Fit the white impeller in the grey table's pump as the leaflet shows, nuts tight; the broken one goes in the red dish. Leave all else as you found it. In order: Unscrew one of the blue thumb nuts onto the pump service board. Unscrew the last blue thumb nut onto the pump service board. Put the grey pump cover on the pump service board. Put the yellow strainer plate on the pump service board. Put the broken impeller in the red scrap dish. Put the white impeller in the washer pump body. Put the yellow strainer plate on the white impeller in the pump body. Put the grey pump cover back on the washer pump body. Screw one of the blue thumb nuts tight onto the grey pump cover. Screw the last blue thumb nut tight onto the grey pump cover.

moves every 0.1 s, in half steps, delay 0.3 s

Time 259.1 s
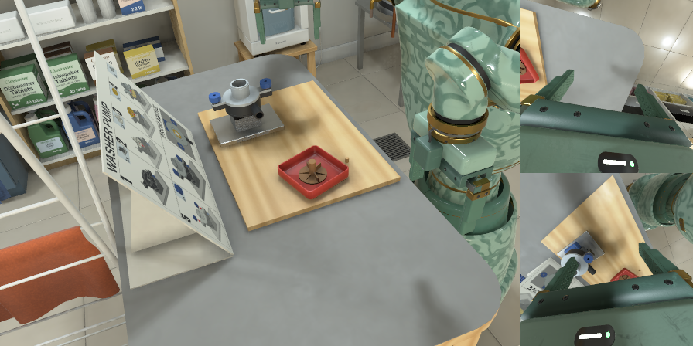C541 R500614494500600500600500496110e503573565 L548623369500600499532499405110e615585345

done
